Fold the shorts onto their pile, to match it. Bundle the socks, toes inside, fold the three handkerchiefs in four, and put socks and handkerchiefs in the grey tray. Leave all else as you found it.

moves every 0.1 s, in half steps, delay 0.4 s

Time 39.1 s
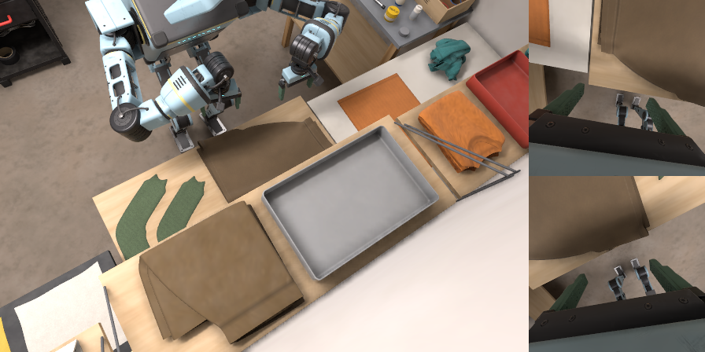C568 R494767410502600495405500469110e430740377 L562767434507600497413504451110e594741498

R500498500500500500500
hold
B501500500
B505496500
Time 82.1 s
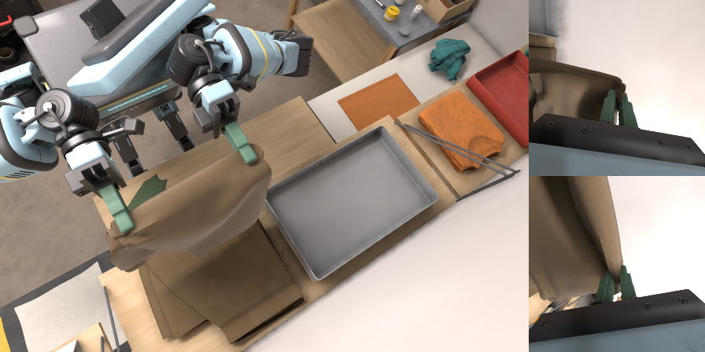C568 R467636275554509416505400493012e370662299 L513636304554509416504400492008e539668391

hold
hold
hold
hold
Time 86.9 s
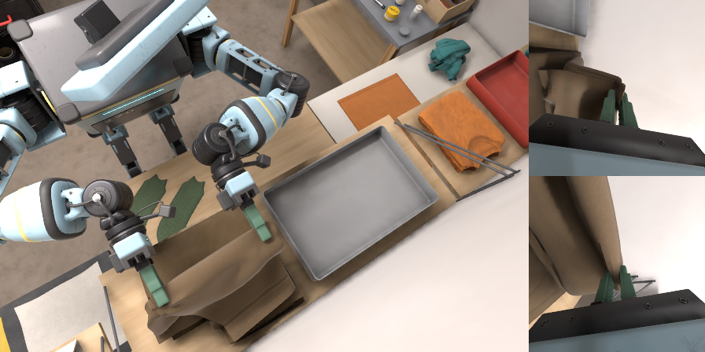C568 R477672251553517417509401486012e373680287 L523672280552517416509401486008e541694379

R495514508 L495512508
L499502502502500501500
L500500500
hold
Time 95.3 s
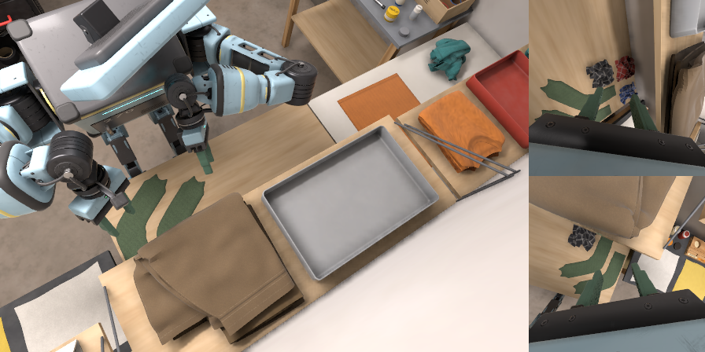C568 R445701292521592468464477410051e364673290 L490720336531579447500445417048e546691387

R478596505503474514500 L450574522530520505500
R480596501503474514500 L448572521527520506500
R482598498504474512500e482544495 L448572521522518507500
R483598493505474510500e481542497 L447570518516516508500
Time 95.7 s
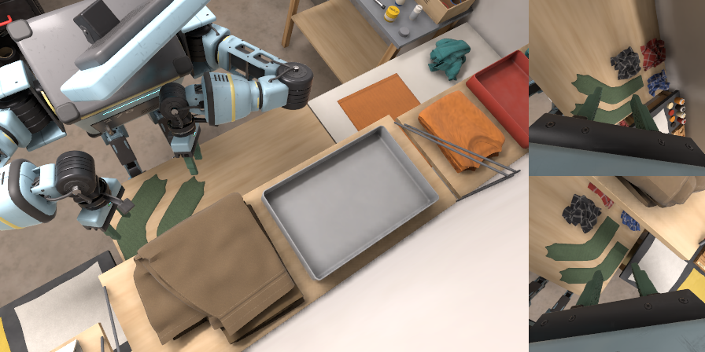C568 R439722294518595474485477404051e358684286 L480736343521591463488465407051e543690384

R487600491508472510500e485544497 L444566516513516509500
R489600488508472510500e492550497 L443566510512514510500
R493600481506474509500e497548498 L442566508511512509500
R495600478506474509500e504544498 L441568509511514509500
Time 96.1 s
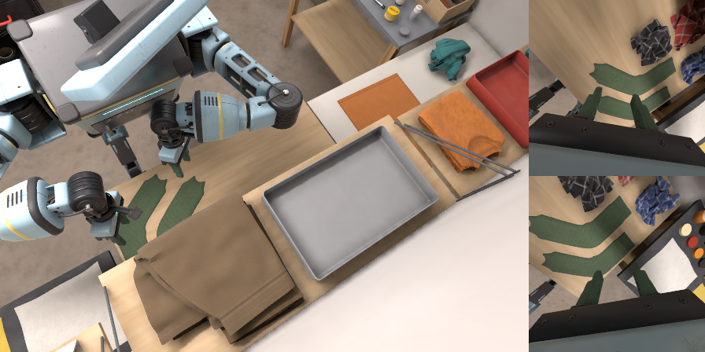C568 R435743294513597480507479403051e354695285 L468752347512597479476482405051e538700375

R499596476506472509500e511540498 L443570510511514509500
R504594472508470510500e524540496 L447574511511514509500
R515584459511476509500e532532495 L453572510507510507500
R522578448512484510500 L460570510
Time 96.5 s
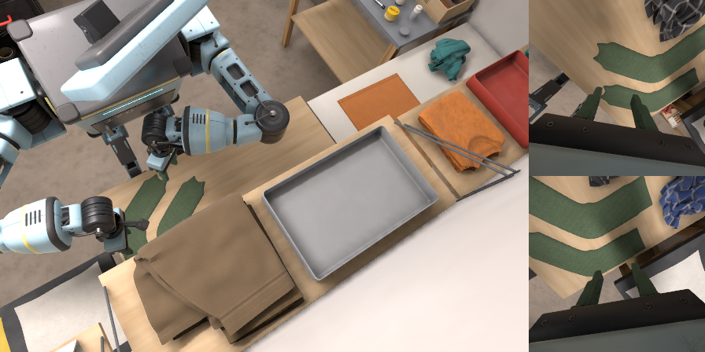C568 R433766291509599488529485405051e352705284 L456767349504599487466489406051e531711368

R532566437513490509500 L468566508501500503500
R537552433513492509500 L477558506
R534534444510494507500 L484542506e485520497
R527522458507496504500 L488528504
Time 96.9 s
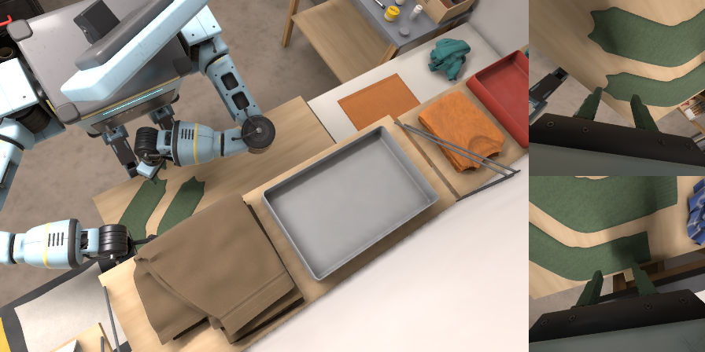C568 R435786283503600496548495412051e357714283 L444784352498600494459493409051e523723363

R514510478 L494514501
R504502493
hold
hold
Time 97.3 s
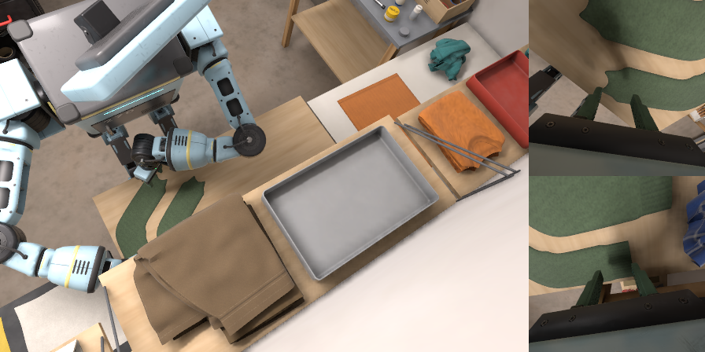C568 R442797270497600506553507415051e370720282 L440795353497600494459493409051e518731362

R500506500 L500506500
R498514499500498500497 L500516500
R498520499 L500524500
R500524500 L500528500501500498500
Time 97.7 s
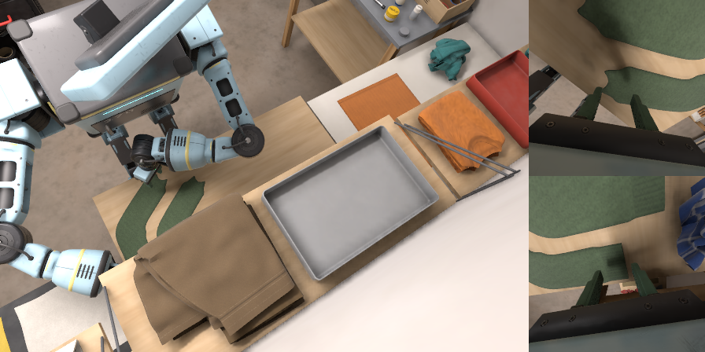C568 R444797268496600506553507416051e374721283 L439796353497600493459493409051e517732362

R502528501 L500532500
R502528501498500499500 L500532500
R500520500 L500524500
R500514500 L500516500
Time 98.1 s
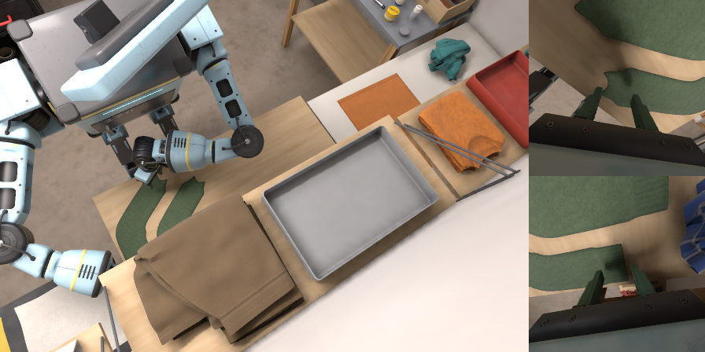C568 R443801268496600506554507416048e374723283 L439800353497600494459493409051e517734363

R500508500 L500510500
hold
hold
R498508503503500502493 L499502494500500500490
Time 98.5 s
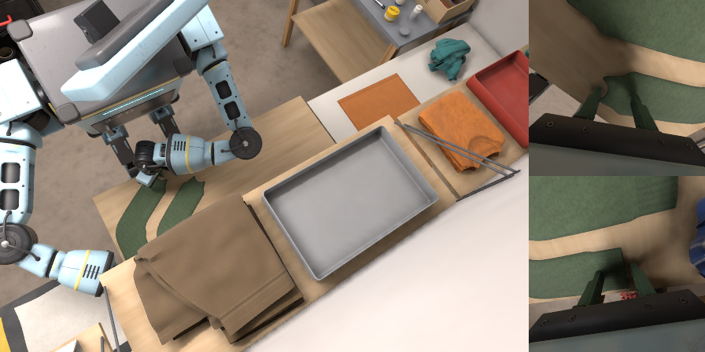C568 R443805268497600505554506416047e375726284 L439806353498600494459494409051e516738364

R496508507503500502485 L497502491499500502490
R493508510505500503500 L496502488496500502490
R491506513507500504490 L496502488495500504490
R491506513507500504500 L494502487493500503490
R491506513508500505490 L494502487493500503490
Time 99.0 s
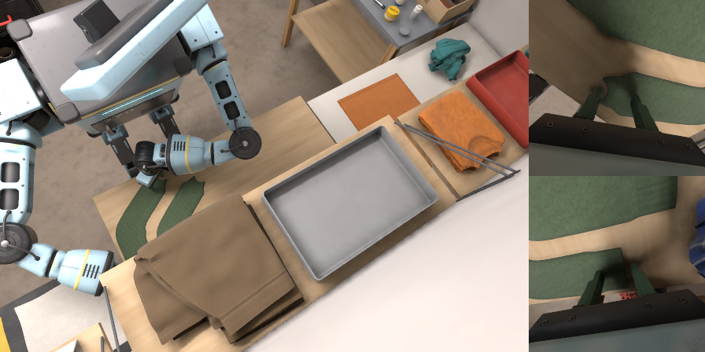C568 R443806268497600505554506416047e375726284 L439807353498600494459494409045e516738364

R491506513510500507500 L493502488492500505490e501496498
R492506512510500507492e512498500 L493502488490500505490
R491506513510500507492 L495502490490500505490
R491508511 L495502490493500503500
